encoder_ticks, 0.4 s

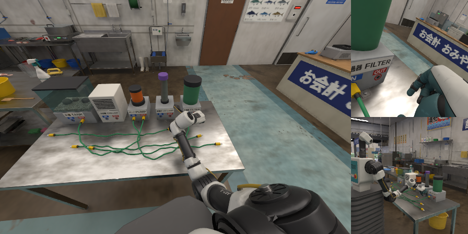R joints 20 4 89 -45 -81 79, 527 -390 101, 31 -22 -93, 17 -94 28, 22, tips 15 21 124, 15 72 125, 7 44 74, -10 40 66, -22 39 59. Torso joints 354. Base. Head -24 42. Camera 84 -37 659, 66 -30 -69, -41 -91 1
2279,2098,3065,1540,1126,2943,22,15,21,124,15,72,125,7,44,74,-10,40,66,-22,39,59,354,0,0,2048,1774,2526

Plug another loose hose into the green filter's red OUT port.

2240,2127,3145,1585,1084,2710,22,15,21,124,15,73,125,7,44,74,-10,40,66,-21,39,59,354,0,0,2048,1776,2526
